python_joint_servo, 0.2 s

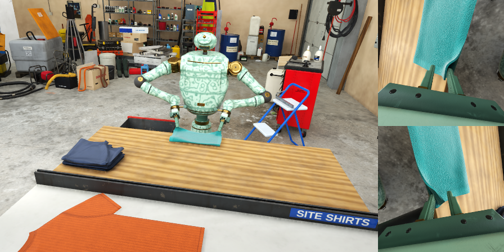R joints 72 49 -117 130 23 -72 37, 383 -140 873, 59 27 -76, 79 0 61, 30. L joints 32 56 -72 131 26 -71 8, 384 168 873, 60 -25 -76, -78 -1 -62, 30. Torso joints 374. Base. Camera 2214 216 1697, -91 -13 -40, -16 99 3
right.servo_j([1.252, 0.849, -2.039, 2.270, 0.399, -1.255, 0.651])
right.gripper.move(0.030)
left.servo_j([0.567, 0.974, -1.264, 2.285, 0.451, -1.237, 0.145])
left.gripper.move(0.030)
torso.move(0.374)
base.move(0.000, 0.000, 0.000)

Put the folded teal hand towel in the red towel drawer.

right.servo_j([1.249, 0.851, -2.039, 2.278, 0.395, -1.264, 0.655])
left.servo_j([0.562, 0.977, -1.264, 2.292, 0.445, -1.241, 0.149])
base.move(-0.005, 0.000, 0.000)
